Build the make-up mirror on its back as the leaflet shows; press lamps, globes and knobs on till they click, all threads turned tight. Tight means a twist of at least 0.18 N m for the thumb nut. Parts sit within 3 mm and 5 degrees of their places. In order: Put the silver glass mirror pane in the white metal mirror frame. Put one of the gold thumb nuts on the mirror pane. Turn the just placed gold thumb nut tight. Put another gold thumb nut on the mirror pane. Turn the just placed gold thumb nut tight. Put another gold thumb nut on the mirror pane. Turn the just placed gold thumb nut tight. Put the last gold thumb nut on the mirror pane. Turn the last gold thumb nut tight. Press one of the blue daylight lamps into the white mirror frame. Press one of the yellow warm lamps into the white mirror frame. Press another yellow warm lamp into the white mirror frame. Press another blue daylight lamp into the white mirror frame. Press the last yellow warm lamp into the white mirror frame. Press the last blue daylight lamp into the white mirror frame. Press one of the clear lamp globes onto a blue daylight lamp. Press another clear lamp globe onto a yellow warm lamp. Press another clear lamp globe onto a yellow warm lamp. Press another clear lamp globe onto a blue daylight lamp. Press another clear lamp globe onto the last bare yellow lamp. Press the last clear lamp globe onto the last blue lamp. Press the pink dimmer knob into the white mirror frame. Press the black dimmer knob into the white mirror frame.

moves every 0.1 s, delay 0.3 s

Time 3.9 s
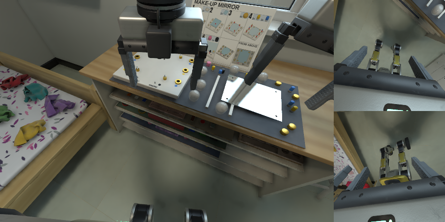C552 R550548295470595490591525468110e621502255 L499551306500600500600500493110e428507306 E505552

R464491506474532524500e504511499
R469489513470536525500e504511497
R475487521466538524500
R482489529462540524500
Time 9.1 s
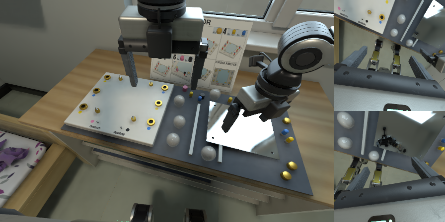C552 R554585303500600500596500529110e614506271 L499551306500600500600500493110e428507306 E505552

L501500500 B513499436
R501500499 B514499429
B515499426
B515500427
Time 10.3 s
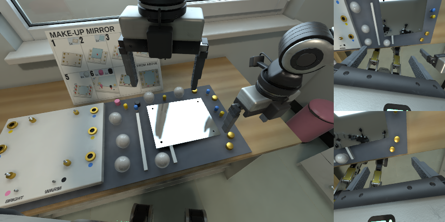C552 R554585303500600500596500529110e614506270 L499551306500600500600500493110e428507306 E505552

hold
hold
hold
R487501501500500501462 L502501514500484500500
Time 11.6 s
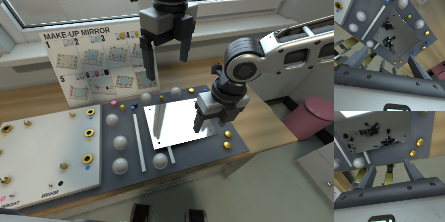C552 R528596306494600498596506529072e592511292 L502558331497600499557503582104e437509308 E505552

R497518501 L504532529502451502500
L504534527502451501500
L503537524503451502500
L503539521503451502500
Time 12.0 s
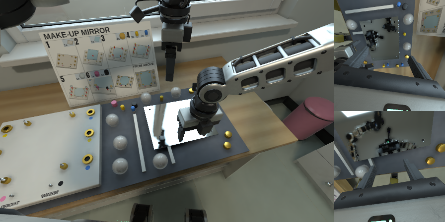C552 R521609306494600498596507528072e586517296 L503568344495600498496501600104e443512309 E505552

L503540517503451502500
L502541515503451502500
L502542512504452502500
L501542508504452502500
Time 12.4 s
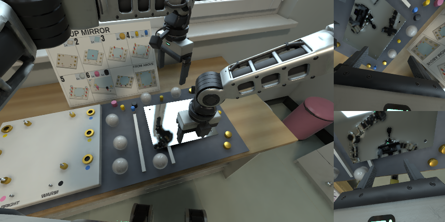C552 R521610306493600498596507528072e585518297 L504586355494600498424497565104e454523311 E505552

L501539505504456501500
L500533503503463501500
L501519501502479500500
L500506501501493500500
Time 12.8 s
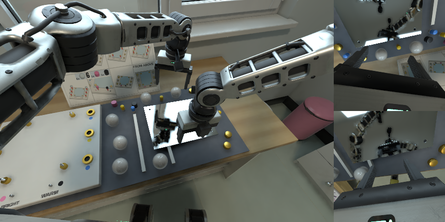C552 R521610306493600498596507529072e585518297 L505601359493600497400493507104e460532310 E505552

L500500500
hold
R500502500 L500502500
R501512498 L501512499
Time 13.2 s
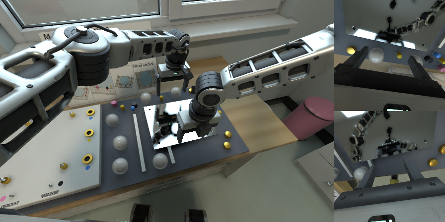C552 R521610306493600498596507529072e585518297 L505610360493600498404493472104e463537309 E505552

R501523497 L502523497
R501525498 L502527498
R501521500 L500523499
R500514500 L500516499
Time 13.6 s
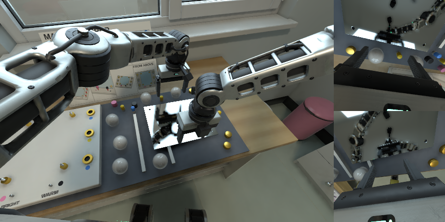C552 R521614306493600498596507529072e585521297 L505614360493600498404493472104e465540308 E505552

R500509500 L500509501
R500506500 L500508501
R500506501 L500510500
R500504501
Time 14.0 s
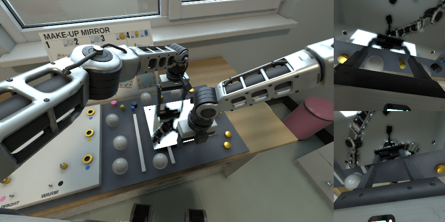C552 R521622306493600498596507528072e584526298 L506622360493600498404493472104e468545307 E505552

hold
L499501500500499501500
R500500500
hold
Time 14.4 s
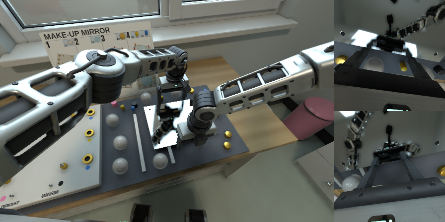C552 R521624306493600498596507528072e583527298 L506624360494600498404494473104e468546306 E505552

hold
R500500501 L500501499
R500500502 L500500498
R499500504 L501500496
R498500505e496498501 L501500493
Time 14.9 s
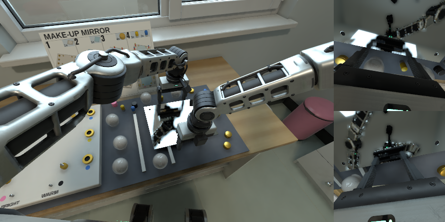C552 R521624306493600498596507528072e583527298 L506624360494600498404494472104e469546306 E505552

R498500507500500500500e495497502 L502500491
R497500509e497499501 L504500490
R497499510
hold
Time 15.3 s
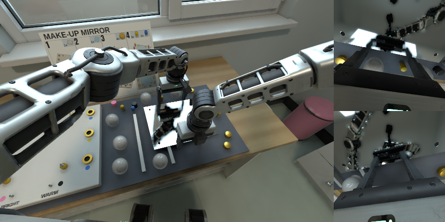C552 R521623306494600497596507529072e582526299 L505623359493600500404493471104e466544307 E505552

hold
R498486510504501498500 L505487491498501496500
R498472510505501495500 L506473490499501493500
R497464511505501496500 L505466491499501494500
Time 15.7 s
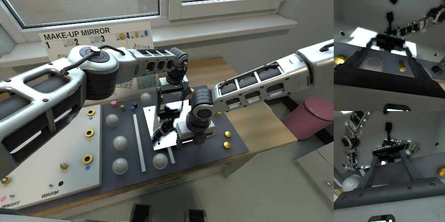C552 R521624306494600495595507529072e582527299 L505624359493600501405493471104e465545307 E505552

R498465511504500499500 L505468490
R501472513503496500500 L501475490496497498500
R502480515503492501500 L495483490496492499500
R500485518504490501500e503489497 L490489490497490499500
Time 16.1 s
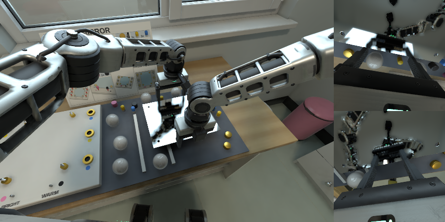C552 R521614306501600497596500529072e581519298 L505614359499600503404500471104e455536310 E505552

R498487519504489502500e500491498 L488491491497490499500
R496489520504489502500 L487493492496489498500
R495491521503489502500 L487494492496489498500
R494493521503489502500 L488495492497490498500e484491500
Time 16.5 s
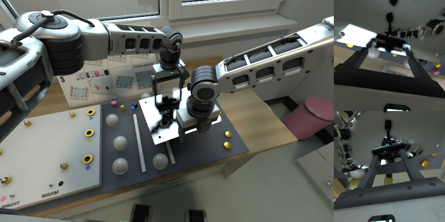C552 R523608308501600497592500539072e583516297 L501607359499600503408500461104e450532311 E505552

R492494521504490502500 L488497492498490498500
R492494522504489502500 L488498492498490498500
R491495522503489502500 L488499492497489498500
R491497522503489503500 L489499492497489498500
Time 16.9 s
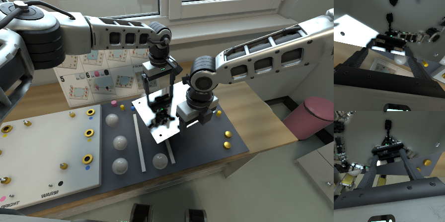C552 R522605312502600496584500554072e582516297 L492605359498600502416500446104e443529311 E505552

R490498522503489503500 L490500492497490498500
R489498522503489503500 L491501492498490498500
R489498522503489503500 L491502491498490497500
R489501521503489503500 L493504491498489497500
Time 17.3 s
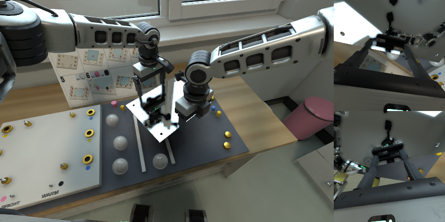C552 R521605318502600497573500568072e580517298 L484605359498600502427500432104e435528311 E505552

R490503519503490503500 L495505490498490497500
R491501514503494503500 L501503491
L507500493498499497500
hold
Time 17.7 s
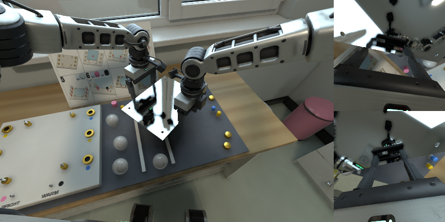C552 R520607325503600497559501581072e577521300 L475607359497600502441500419104e428528309 E505552

hold
B500500501
B500500506
B500500515
B500500526
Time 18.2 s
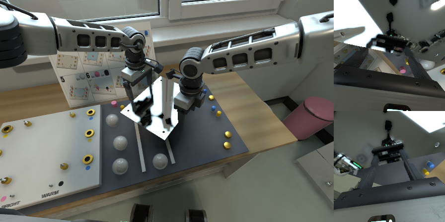C552 R519608327503600497556501583072e576522300 L473608358498600501444500417104e427528309 E505552

R491495506 L509498493 B500500536
B500500546
B500500555
B500500562
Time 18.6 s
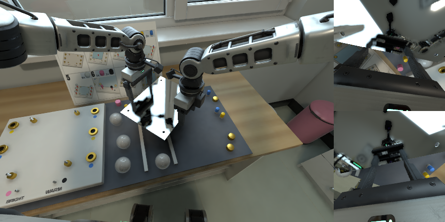C552 R519608327503600497556501583072e576522300 L473608358498600501444500417104e427528309 E505552

R492496506 B500500568
L509498493 B500500574
B500500578
R492496506 B500500580
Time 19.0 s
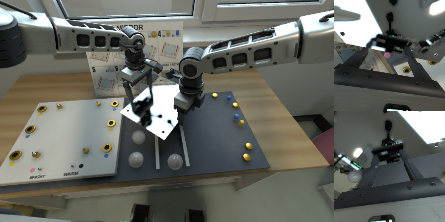C552 R519608327503600497556501583072e574522302 L473608358498600501444500417104e425528307 E505552

B500500580
B500500579
B500500577
B500500573
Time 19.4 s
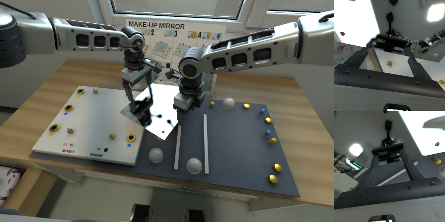C552 R519608327503600497556501583072e576522300 L473608358498600501444500417104e427528309 E505552

B500500567
B500500560
L511498494 B500500553
B500500545
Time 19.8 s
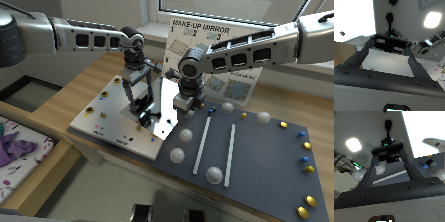C552 R519608327503600497556500583072e576522300 L473608358498600501444500417104e427528309 E505552

B500500535
L512498493 B500500524
R494495506 B500500513
hold
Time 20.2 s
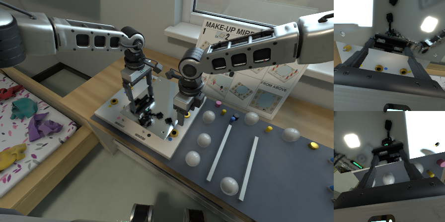C552 R519608327503600497556500583072e575522301 L473608358498600501444500417104e426528308 E505552

L512498494
R493496506
hold
hold
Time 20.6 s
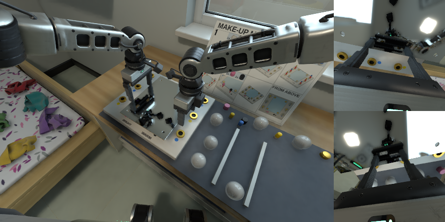C552 R519608327503600497556500583072e576522300 L473608358498600501444500417104e427528309 E505552

R493495514 L511498502
R493494524 L511497512
R493495531 L511498519
R493498532 L511500520
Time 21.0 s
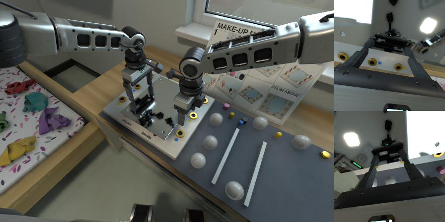C552 R519608327503600497556501583072e576522300 L473608359498600501444500417104e427528309 E505552

R493502529503501503500 L512505517
R493505523 L512508512
R492503515 L511506504
R492498509
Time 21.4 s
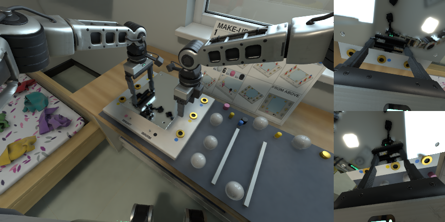C552 R520608337503600497556501583072e573525301 L474608369498600501444500417104e435531310 E505552

hold
L512498494
hold
R493498505 L513501494
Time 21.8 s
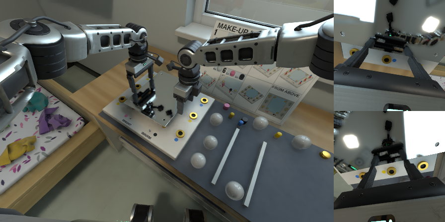C552 R520611341503600497556501583072e571528302 L473610372498600501444500417104e442535311 E505552

R494501505 L513503493498502497500
R494503505 L513506493
R493504505 L512507494
R492504505 L512507494
R492503505 L511506494
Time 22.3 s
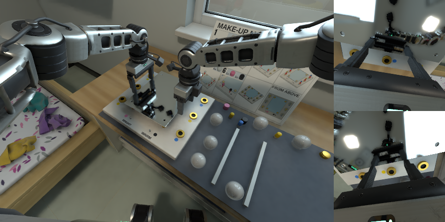C552 R520612341503600498556501583072e571528302 L474611372498600501444500417104e442536311 E505552

R493501505 L512504493
R493499506502501503500
Re496495501
hold
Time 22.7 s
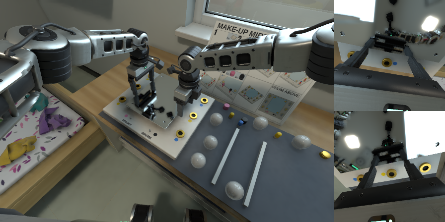C552 R520615341503600498557500582072e570530302 L474614373498600502444500417104e443538311 E505552

hold
R493497506 L512501494
R493500505 L512503494
R493501506 L512504494
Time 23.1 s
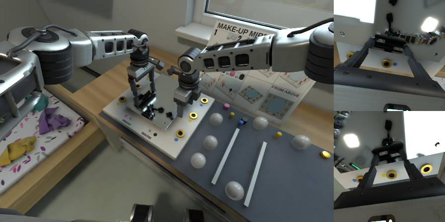C552 R520616341503600497557501582072e570530302 L474615372498600501444500417104e444538311 E505552

R493500506 L511503493
L511501493
hold
hold
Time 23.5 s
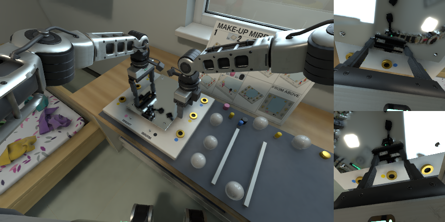C552 R520617341502600497557501582072e569531302 L474616373498600501444500417104e444539310 E505552

hold
R497496503 L508499496
R500496500 L504498499
R503496498 L501498501
R505495497 L498495502
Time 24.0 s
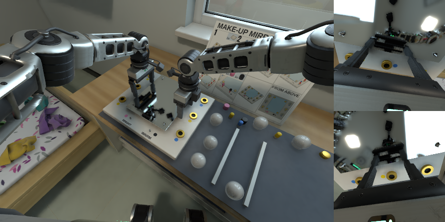C552 R520617341502600498557500582072e570530302 L474617373498600501444500417104e444540310 E505552

R509487496 L496484501500501500500
R514477495500499500500 L495471498500502500500
R527474490500498500500 L490461489500504500500
R541478486500497500474 L483457481500505500500
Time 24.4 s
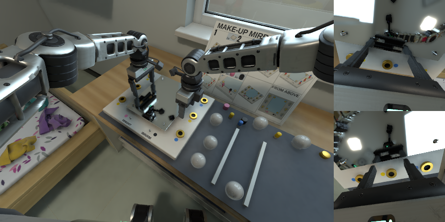C552 R522614340500600500557500582072e574528301 L474614373500600500442500418104e444538311 E505552

R549485483500497500500e545485479 L475462473500505500500
R551491482500497500500e543488476 L470471467499505500500
R551496482500497500500e542494473 L465481463499506500500
R552499482499497500500e539497471 L464489461499506500500
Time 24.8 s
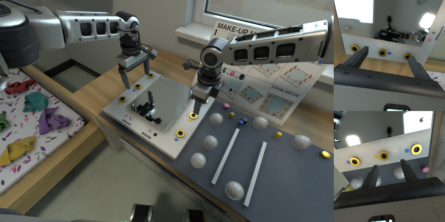C552 R535605335500600500554500584046e585522297 L468599367500600501438500422104e432528310 E505552

R552501482499497500500e536499469 L463496459499505500500
R551501482e534499466 L463499459499505500500
R551500481500498499500e532503464 L462500459499506500500
R551500481500497499500e532509459 L462501459499506500500
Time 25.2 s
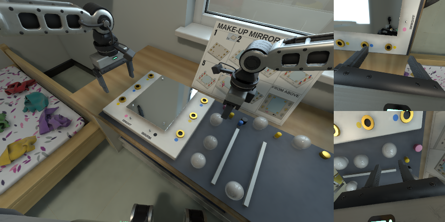C552 R557604328500600500551500586046e604519285 L454592351500600500431500427104e409520301 E505552

R551500482500497500500e529511457 L463501459499505500500
R552500482499497500500e524509458 L463501459499505500500
R552500482499497499500e519507460 L463499459500506500500
R552500482500497499500e515506461 L463500459500506500500
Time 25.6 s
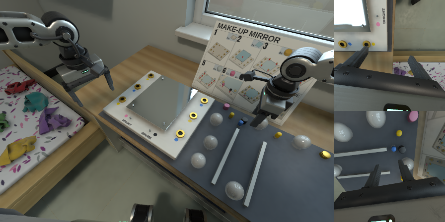C552 R579603319500600500547500588046e619520269 L438591334500600500426500433104e391519286 E505552

R551500482500497500500e513510461 L463500460499505500500
R551500482500498500500 L464500461499505501500
R552501482500498499500 L469501465499505501500
R552501482500497499500 L475500473500504500500
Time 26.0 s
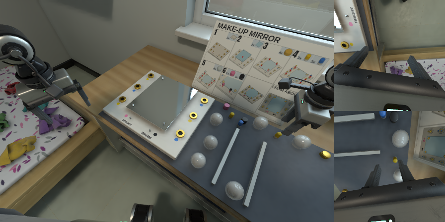C552 R602603312500600500543500590046e628524251 L422591316501600501420501439104e377523265 E505552

R551503482500497499500 L486500485
R550505483500497500500
R543508486 L500500500499500501500
R532510489499498499500
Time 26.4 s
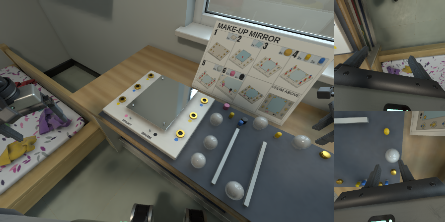C552 R627604303500600500539500592046e631529234 L410592302501600501417501445104e372532241 E505552

R517507494
L499501500
R500500500
hold
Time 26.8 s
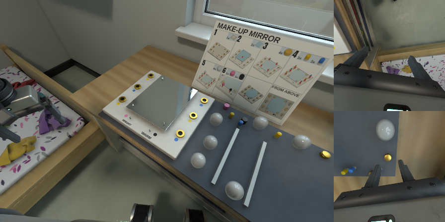C552 R640607298500600499537501593046e631530231 L410591302500600500417500445104e371531241 E505552

R500502500
R497512498
R495523496
R496529497
